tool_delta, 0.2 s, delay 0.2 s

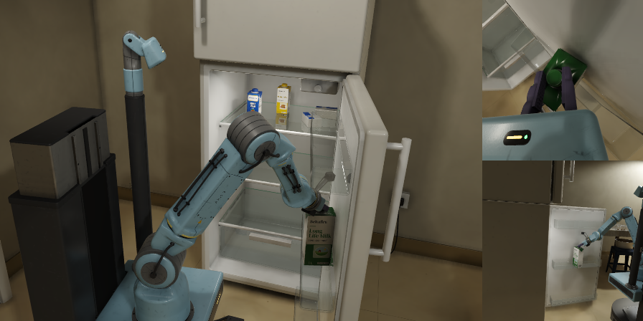R 285 693 1263, 58 59 56, 69 0 -72, 26. Base. Camera 1401, 1 39 92, 100 -3 0

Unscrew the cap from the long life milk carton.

R499501502499499499512 B500500500
